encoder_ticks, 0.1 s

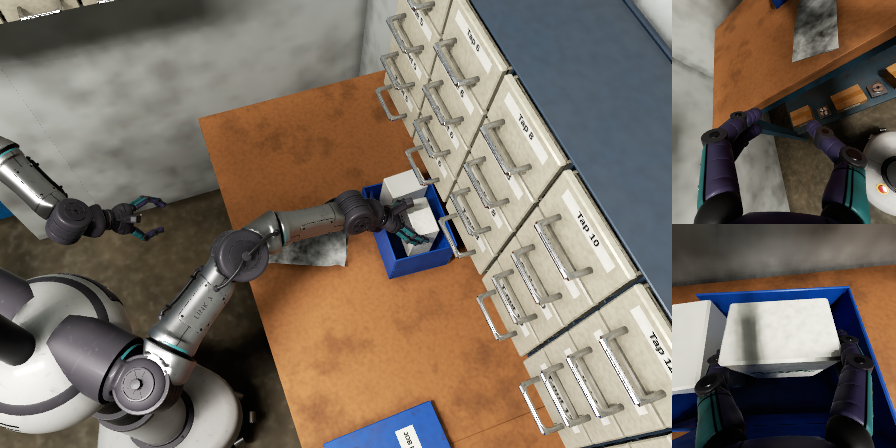R joints 102 1 -60 48 -132 26 -77, 519 -446 960, 50 -59 -63, -74 -67 4, 80, tips 0 -49 95, 8 44 98, -8 40 97. L joints 117 32 70 142 44 61 -38, 300 0 982, 64 -47 -62, -77 -35 -53, 37, tips 0 25 96, 8 -23 97, -8 -24 97. Torso joints 289. Camera -27 -482 1983, 42 15 -90, 42 -91 4
3207,2064,1367,2596,546,2345,1168,80,0,-49,95,8,44,98,-8,40,97,3379,2409,2848,3664,2546,2737,1612,37,0,25,96,8,-23,97,-8,-24,97,289

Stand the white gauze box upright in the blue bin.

3179,2071,1368,2581,552,2330,1179,65,0,-35,100,8,34,101,-8,16,97,3379,2409,2848,3664,2546,2737,1613,37,0,24,96,8,-24,97,-8,-24,97,289
